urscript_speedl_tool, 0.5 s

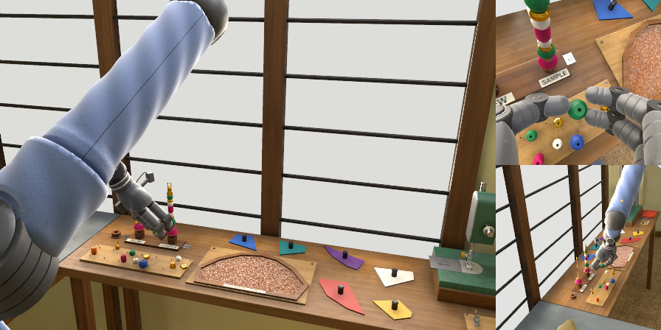R -242 606 1141, 45 87 21, 67 -17 -72, 17, tips 0 -22 158, 15 17 159, -15 19 160. Camera 1493, 0 33 94, 100 -1 0

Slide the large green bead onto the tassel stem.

speedl(in_tool([0.061, -0.103, -0.135, 0.32, 0.11, -0.57]), a=5)
rq_move(253)
set_thumb([0.000, 0.004, -0.001])
set_index([0.000, -0.002, 0.000])
set_middle([0.000, -0.003, 0.000])
